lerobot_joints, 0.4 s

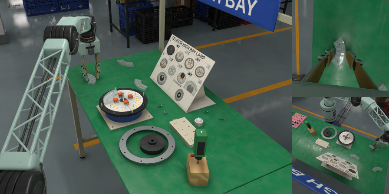R joints 27 69 37 1 72 -27, 1014 -487 31, 4 0 -100, 0 -100 0, 56. Torso joints 34. Camera -592 -102 913, 76 -36 -54, -43 -90 -1
{"j1.pos": 26.6, "j2.pos": 68.8, "j3.pos": 37.1, "j4.pos": 1.0, "j5.pos": 72.2, "j6.pos": -26.9, "grip.pos": 32, "t1.pos": 34.1}

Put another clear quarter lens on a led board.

{"j1.pos": 26.6, "j2.pos": 68.8, "j3.pos": 37.4, "j4.pos": 1.0, "j5.pos": 71.8, "j6.pos": -26.9, "grip.pos": 21, "t1.pos": 34.2}
